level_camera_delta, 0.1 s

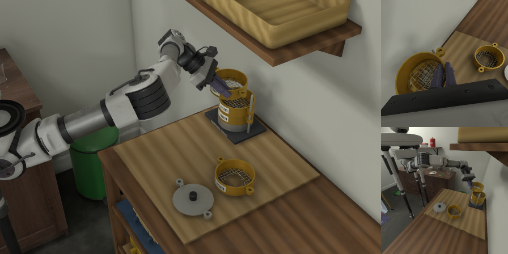R 114 943 1251, 74 65 -19, -24 0 -97, 7. Camera 1138, 0 65 76, 100 0 0

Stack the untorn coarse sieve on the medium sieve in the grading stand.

R523494515500499499493
